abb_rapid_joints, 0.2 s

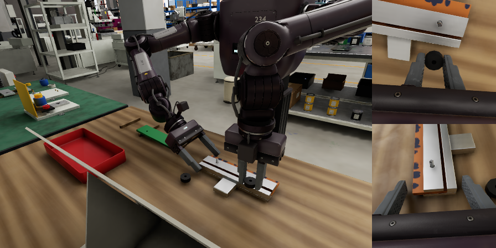R joints 76 40 -103 98 -22 18 -121, 469 52 870, 0 84 -55, 100 0 0, 82. L joints 106 38 -115 93 -74 12 148, 518 208 907, -1 0 -100, -9 100 0, 26. Torso joints 701. Base. Camera 894 366 1240, -67 -60 -43, -65 76 -5
T_ROB_R: MoveAbsJ [75.5,39.9,-102.6,98.5,-22.1,17.6,-121.0], vmax, fine, tool0;
T_ROB_R: g_MoveTo 82.2;
T_ROB_L: MoveAbsJ [106.3,38.4,-115.4,92.7,-74.3,12.1,148.2], vmax, fine, tool0;
T_ROB_L: g_MoveTo 26.3;
Set_torso [700.9];
Set_base [0.0,0.0,0.0];

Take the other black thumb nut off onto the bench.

T_ROB_R: MoveAbsJ [75.4,39.9,-102.6,98.4,-22.0,17.6,-121.1], vmax, fine, tool0;
T_ROB_L: MoveAbsJ [106.4,36.5,-117.4,89.5,-72.2,13.1,138.5], vmax, fine, tool0;
T_ROB_L: g_MoveTo 11.6;
Set_torso [701.9];
